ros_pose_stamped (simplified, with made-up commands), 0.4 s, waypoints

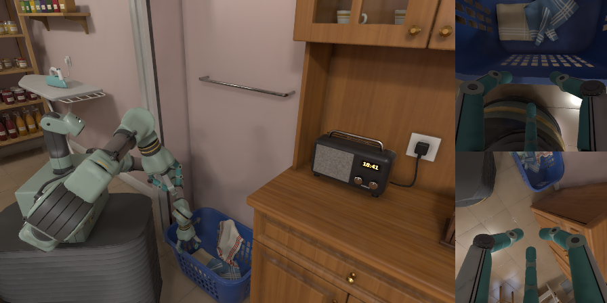R 409 -142 921, 28 19 -94, 95 -22 23, 30, tips 0 -22 146, 20 11 146, -20 11 147. L 403 235 329, 4 17 -98, 96 -26 0, 67, tips 0 41 146, 36 -21 146, -36 -21 147. Camera 531 -909 1400, 6 90 -43, 100 -7 0
right_pose: {position: {x: 0.4090, y: -0.1420, z: 0.9212}, orientation: {x: 0.762, y: 0.625, z: 0.170, w: 0.013}}
right_gripper: {position: 0.0297}
right_thumb: {thumb_x: 0.0000, thumb_y: -0.0225, thumb_z: 0.1463}
right_index: {index_x: 0.0200, index_y: 0.0114, index_z: 0.1463}
right_middle: {middle_x: -0.0200, middle_y: 0.0113, middle_z: 0.1467}
left_pose: {position: {x: 0.4026, y: 0.2348, z: 0.3292}, orientation: {x: -0.792, y: -0.604, z: -0.070, w: 0.055}}
left_gripper: {position: 0.0666}
left_thumb: {thumb_x: 0.0000, thumb_y: 0.0410, thumb_z: 0.1465}
left_index: {index_x: 0.0359, index_y: -0.0209, index_z: 0.1463}
left_middle: {middle_x: -0.0357, middle_y: -0.0208, middle_z: 0.1466}

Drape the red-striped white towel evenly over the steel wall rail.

right_pose: {position: {x: 0.4090, y: -0.1418, z: 0.9211}, orientation: {x: 0.762, y: 0.625, z: 0.170, w: 0.013}}
right_gripper: {position: 0.0295}
right_thumb: {thumb_x: 0.0000, thumb_y: -0.0231, thumb_z: 0.1464}
right_index: {index_x: 0.0203, index_y: 0.0114, index_z: 0.1462}
right_middle: {middle_x: -0.0199, middle_y: 0.0111, middle_z: 0.1467}
left_pose: {position: {x: 0.4014, y: 0.2337, z: 0.3195}, orientation: {x: -0.792, y: -0.604, z: -0.070, w: 0.054}}
left_index: {index_x: 0.0360, index_y: -0.0208, index_z: 0.1462}
left_middle: {middle_x: -0.0356, middle_y: -0.0208, middle_z: 0.1465}
